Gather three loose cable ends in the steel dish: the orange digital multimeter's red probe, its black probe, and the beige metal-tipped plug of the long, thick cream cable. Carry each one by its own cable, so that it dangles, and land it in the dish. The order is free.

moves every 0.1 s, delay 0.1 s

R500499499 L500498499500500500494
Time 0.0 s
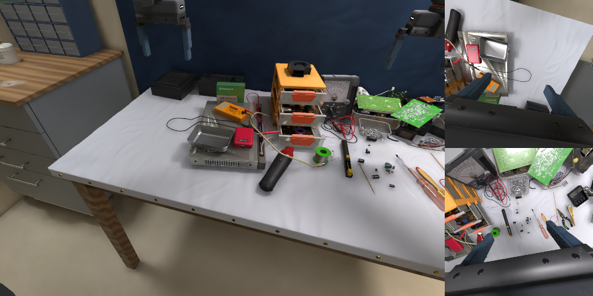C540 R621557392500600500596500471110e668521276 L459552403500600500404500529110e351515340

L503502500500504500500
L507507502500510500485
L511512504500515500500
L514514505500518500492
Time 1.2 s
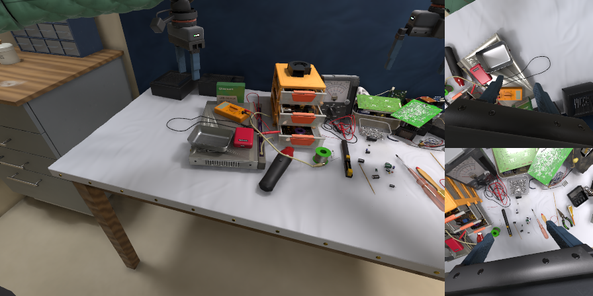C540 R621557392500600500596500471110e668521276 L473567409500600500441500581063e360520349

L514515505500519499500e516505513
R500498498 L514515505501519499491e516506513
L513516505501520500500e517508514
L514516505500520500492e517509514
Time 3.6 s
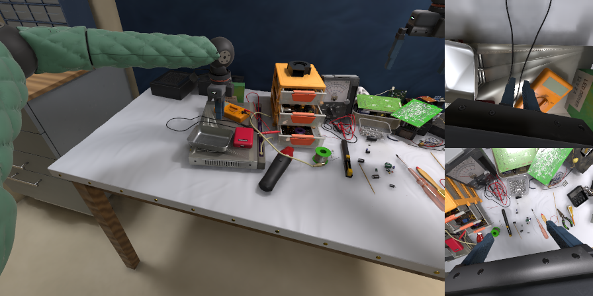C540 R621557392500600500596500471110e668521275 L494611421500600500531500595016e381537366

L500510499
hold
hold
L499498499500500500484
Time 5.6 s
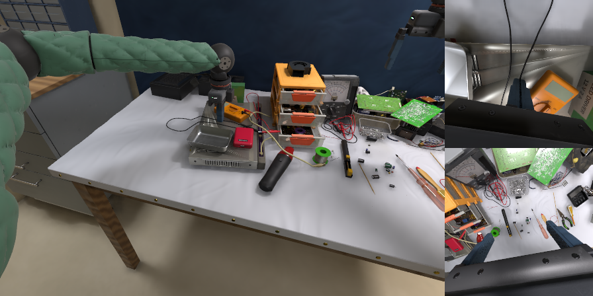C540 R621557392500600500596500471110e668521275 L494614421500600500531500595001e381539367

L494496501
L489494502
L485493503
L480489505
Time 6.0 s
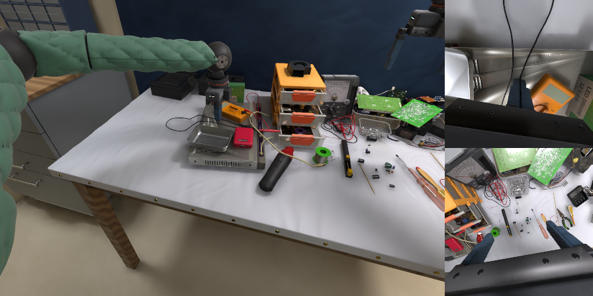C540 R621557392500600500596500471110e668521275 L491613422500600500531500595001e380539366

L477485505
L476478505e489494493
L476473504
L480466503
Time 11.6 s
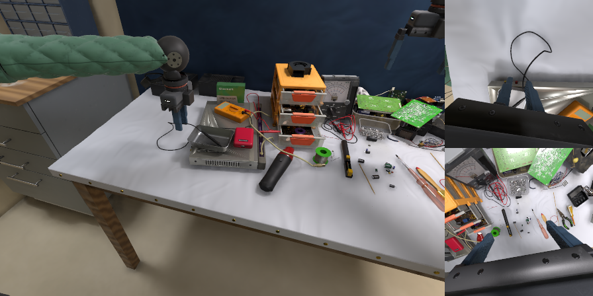C540 R621557392500600500596500471110e668521276 L464603395500600500531500595026e348538345

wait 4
L501498499
hold
hold
hold
L500486499
L501472499
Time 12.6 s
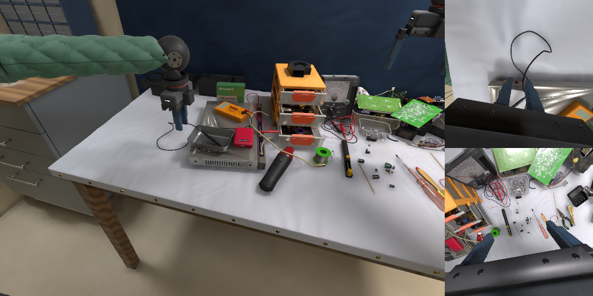C540 R621557392500600500596500471110e668521276 L464602395500600500531500595026e348538345

L505457498
L512452496e513481507
L528463493e524480516
L543478490e536482525
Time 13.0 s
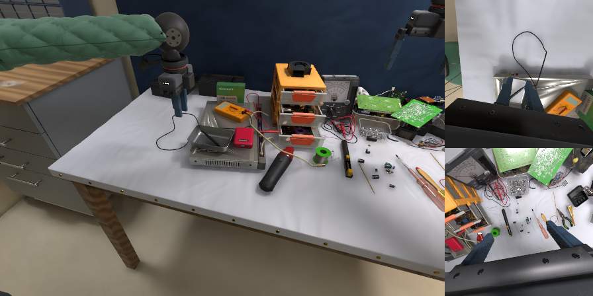C540 R621557392500600500596500471110e668521276 L466588395500600500531500595026e350532345

L552493488e543487530
L555499487e545490530
L553503487e545492528
L554503487e549493528
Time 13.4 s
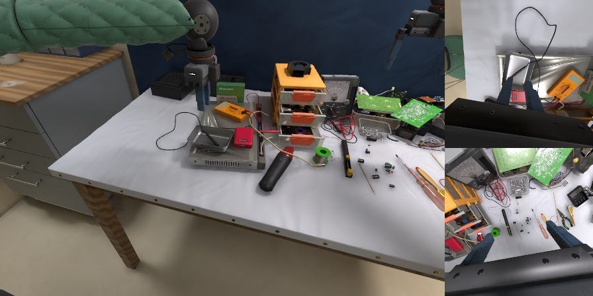C540 R621557392500600500596500471110e668521276 L486583390500600500531500595026e364526354

L554503486e551495527
L554503486e551497525
L554503487e553497523
L554503488e554498521
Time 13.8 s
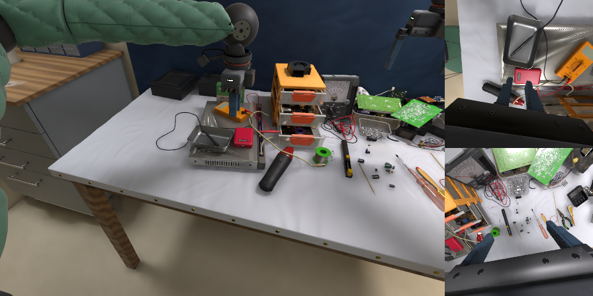C540 R621557392500600500596500471110e668521276 L508585385499600500531500595026e383522364

L553505487e554500519
L553509487e555502517
L550515487500499499500e554505515
L546521488500497499500
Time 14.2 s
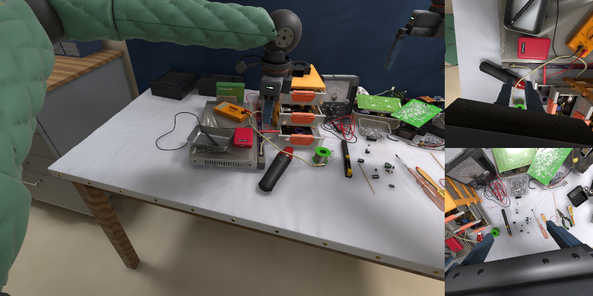C540 R621557392500600500596500471110e668521276 L530588380499600500531500595026e405520371

L540529488501496499500
L534535489501496499500
L527534491500496500500e535519509
L520527494500497500500
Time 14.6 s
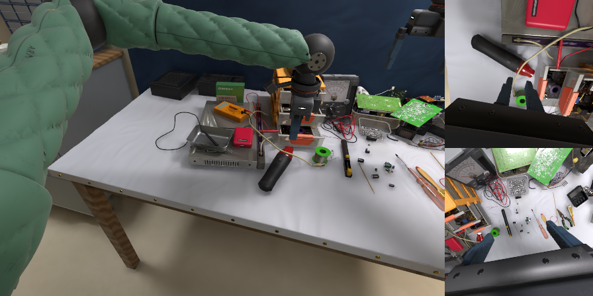C540 R620557392500600500596500471110e667521276 L548599376500600500526500597026e423524376

L510514496
L503504497500499499500
L499498499
hold
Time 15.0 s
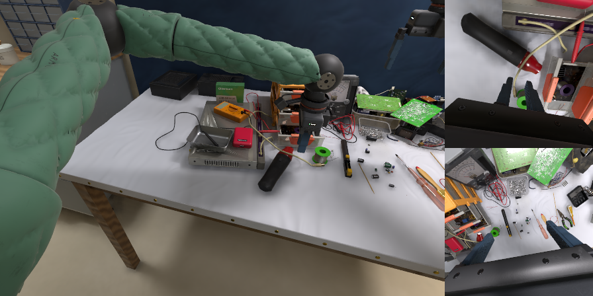C540 R620557392500600500596500471110e667521276 L553607374500600500523500597026e429527377

hold
hold
L498499500
L497499500
hold
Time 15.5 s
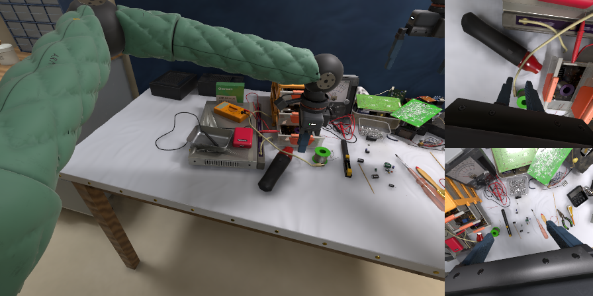C540 R620557392500600500596500471110e667521276 L553607374500600500523500597026e429528377

hold
hold
L499502498500504500500
L498506497500507500500
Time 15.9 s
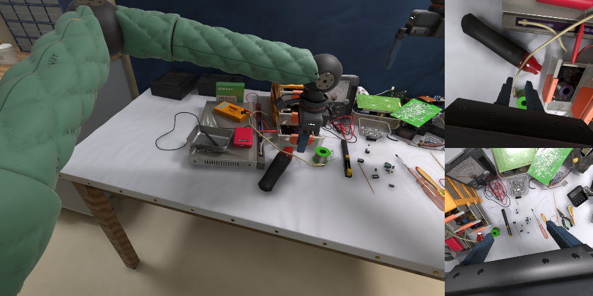C540 R620557392500600500596500471110e667521276 L553607374500600500523500597026e429528377

L498512496500509500500
L498516497500509500500
L499519497500507500500e506514503
L499517498
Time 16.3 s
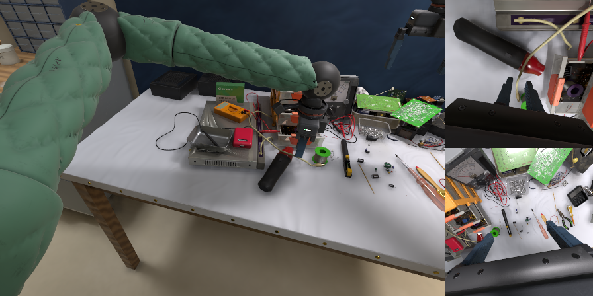C540 R620557392500600500596500471110e667521276 L553612373500600500534501594026e429531378

L499510499
hold
hold
L499498499500500499474
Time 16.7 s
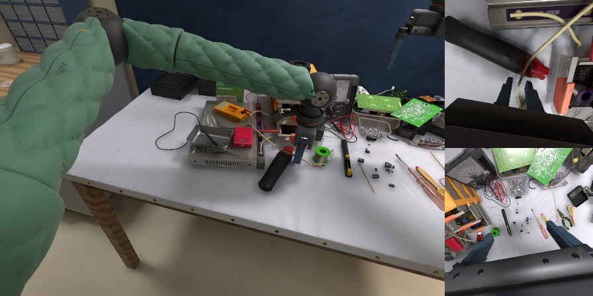C540 R620557392500600500596500471110e667521276 L553617373500600500537500593026e430533379

hold
L499499500
hold
hold
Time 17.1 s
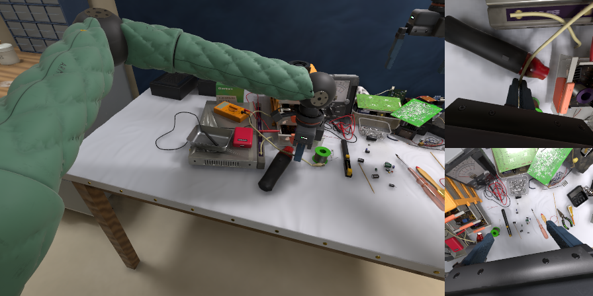C540 R620557392500600500596500471110e667521276 L553617373500600500537500593004e429533379

hold
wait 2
L496484499
L493469498
L490454498e492480495
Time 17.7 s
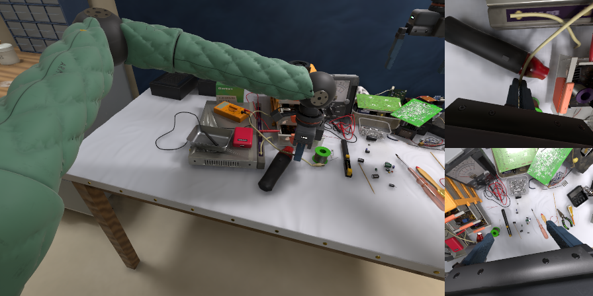C540 R620557392500600500596500471110e667521276 L552615373500600500537500593004e428533378

L486448498e488477494
L476448500500503500500e478478492
L465455503500506501500e468486492
L455467508500509501500e459497492
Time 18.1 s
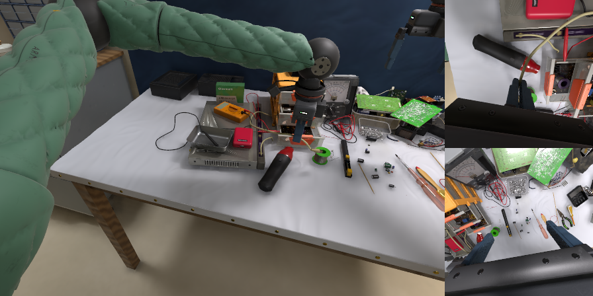C540 R620557392500600500596500471110e667521276 L546596373501600500538500592004e421522375

L449478510500511500500e455503491
L443487512500512500500e449508489
L443492513500513500500e450509487
L444496515500514500500e451513486
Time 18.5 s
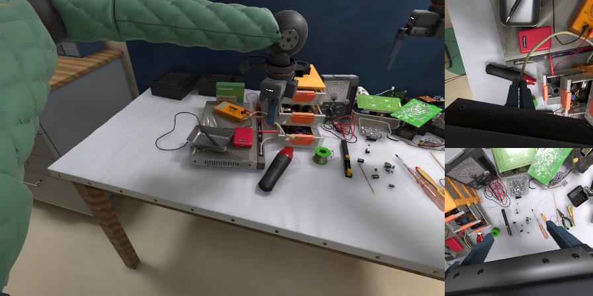C540 R620557392500600500596500471110e668521276 L527586377500600500551500586004e400521370

L446498517500515501500e455515486
L444501520500516501500e455516484
L445503522500517500500e459516483
L446505523500517500500e460517482
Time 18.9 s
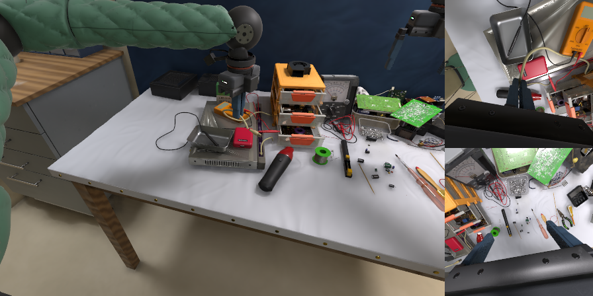C540 R621557392500600500596500471110e668521276 L504586384500600500568500573004e379525363

L449506523500517500500e466517483
L456505521500515501500
L466504516500512501500
L480502509
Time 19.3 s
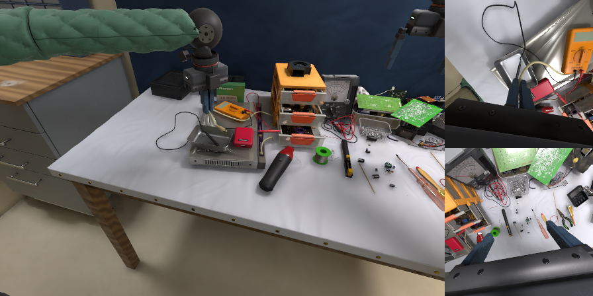C540 R621557392500600500596500471110e668521276 L484588394500600500584500555004e363531355

L492500503500503500500
hold
hold
hold
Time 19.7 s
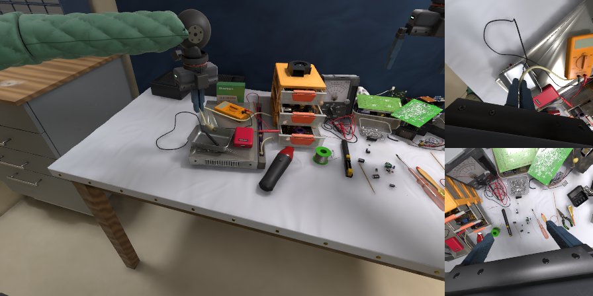C540 R621557392500600500596500471110e668521276 L478589396500600499587500549004e360533353

hold
L501499498
L502499498
hold
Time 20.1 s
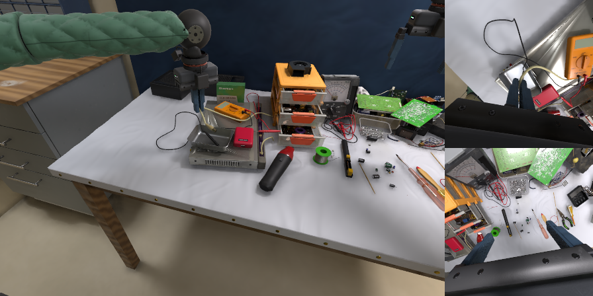C540 R621557392500600500596500471110e668521276 L479589396500600499587500549004e360533353

hold
L500498499
hold
L499502499503499501500
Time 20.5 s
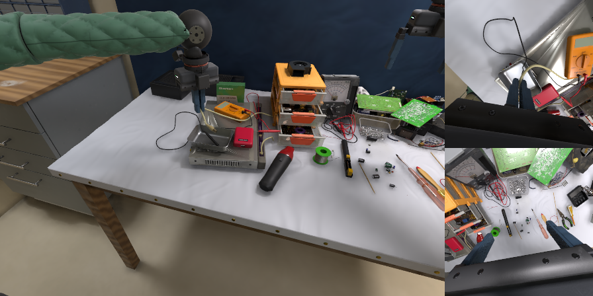C540 R621557392500600500596500471110e668521276 L479589396500600499587500549004e360533353

L498511500506500503500
L497519500509500506500
L497523500511500507500e509501507
L497523501512500507500e509501507
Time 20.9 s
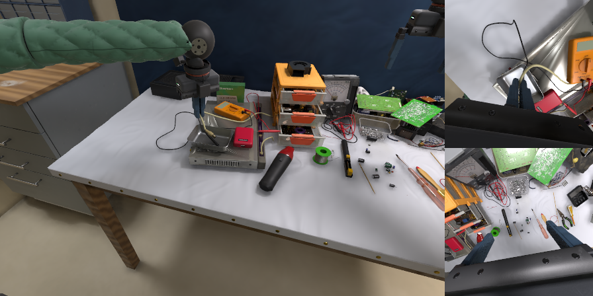C540 R621557392500600500596500471110e668521276 L478595396494599509587501549004e360534354

L496521501511500506500e510503507
L497515500508500505540
L499506499504500502540
L500500499501500501540
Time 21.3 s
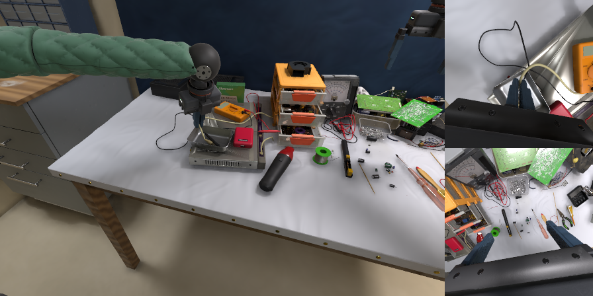C540 R621557392500600500596500471110e668521276 L477603397487597522587501550010e362534355

L500499499500500500524
hold
hold
hold
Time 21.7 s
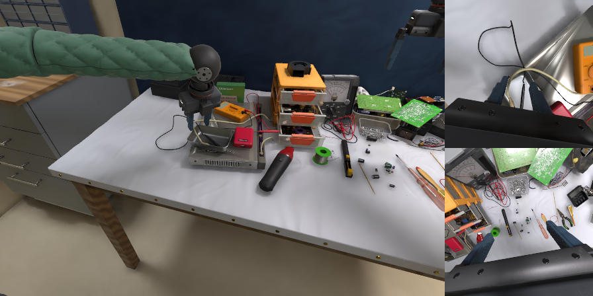C540 R621557392500600500596500471110e668521276 L477603397487597522587501550045e362534355

hold
hold
hold
L499499499
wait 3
R490507500500499500489 L501486496
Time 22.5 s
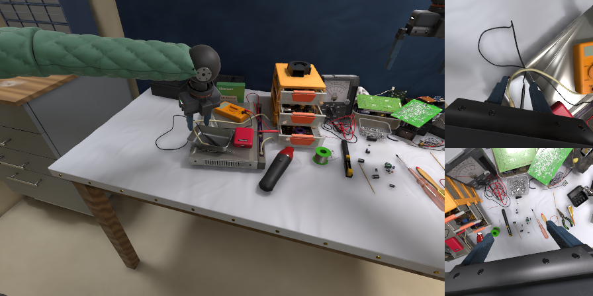C540 R621557392500600500596500471110e668521276 L477603397487597522587501550045e362534355

R479517502500497500472 L504473494
R468527503500495500500 L511462493499500498500
R464530504501495500460e490510521 L520463496498499496494e515486507
R461533504500495500478e488511523 L533472503496498492500e523490513
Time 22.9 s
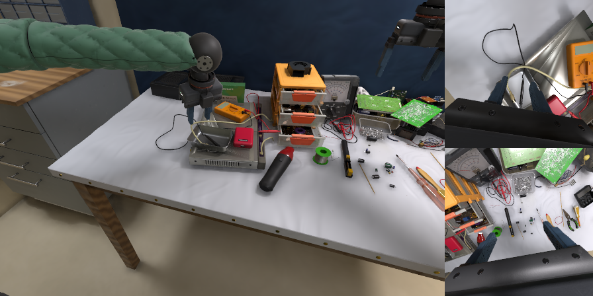C540 R613563393500600500597500475087e667523279 L479595395488597521587500550045e363531355

R462532504500494500479e487512524 L543485510493497489490e528499518
R462533505500494500500e487515525 L548497515492497487500e531509521
R463534504500495500485e486515525 L548501517492497486495e532513521
R463533504501495501500e486516524 L547505517493497487500e531514520
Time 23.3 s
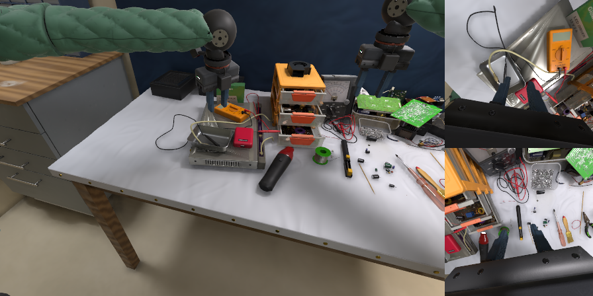C540 R598578395501600500599499483048e663527287 L495587399501599513585493553035e372529360

R465535503501495501490e486518524 L547508517494497489496e533515520
R469537502e486519523 L545513516496498491500e535516520
R474539502500498500496e487519521 L542518516498499493496
R480535501 L540524517499499496500
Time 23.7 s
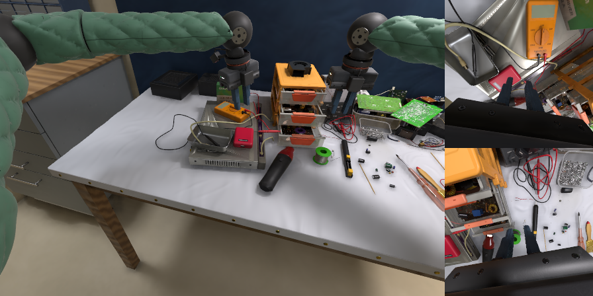C540 R583593397500600500599500489022e658532295 L514591406515599504581485557026e385534367

R487526501 L536526516
R493513500 L532524513
R497504499 L525520510
L514511506
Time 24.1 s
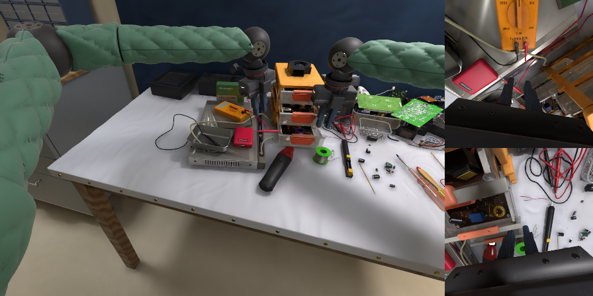C540 R577605397500600500600500490018e655537299 L529602412518598502580484558022e398539373

L504503502500500499497
L500498500500500500497
L499498499
hold
